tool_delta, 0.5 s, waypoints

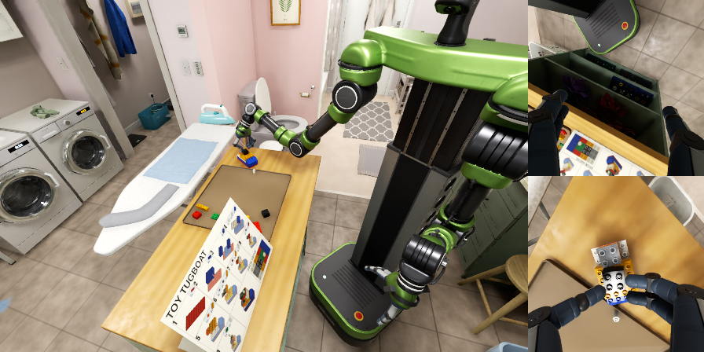R -160 791 1186, -2 100 -1, 88 2 48, 23, tips 0 -21 129, 12 20 131, -12 20 130. L 299 775 325, -24 92 31, -6 31 -95, 126, tips 0 75 145, 12 -74 147, -12 -74 147. Base. Camera 880, -4 65 76, 100 6 0

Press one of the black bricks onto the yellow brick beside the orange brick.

R500501514499502497497t500501500i500499500m500498499 L500500500 B500500500
